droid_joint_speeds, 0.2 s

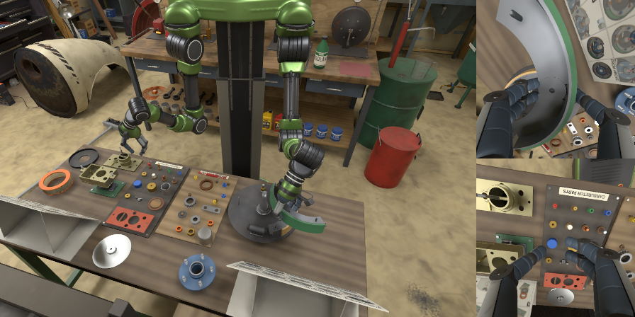R joints 36 -5 140 -33 -106 -143, 306 -455 172, 0 0 -100, 1 100 0, 27, tips 0 -23 145, 12 22 147, -12 22 147. L joints 2 29 100 28 -98 143, 639 195 206, 1 2 -100, 70 -72 -1, 46, tips 0 32 144, 12 -30 146, -12 -32 146. Torso joints 625. Base. Camera 1226 71 998, -73 -5 -68, -6 100 -1

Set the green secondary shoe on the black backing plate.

[0.00, 0.00, 0.00, 0.00, 0.00, 0.00, 0.78, 0.000, 0.000, 0.000, 0.000, 0.000, 0.000, 0.000, 0.000, 0.000, -0.29, -0.02, 0.17, 0.20, -0.15, -0.15, 0.76, 0.000, 0.000, 0.000, 0.000, 0.000, 0.000, 0.000, 0.000, 0.000, 0.000, 0.000, 0.000, 0.00]
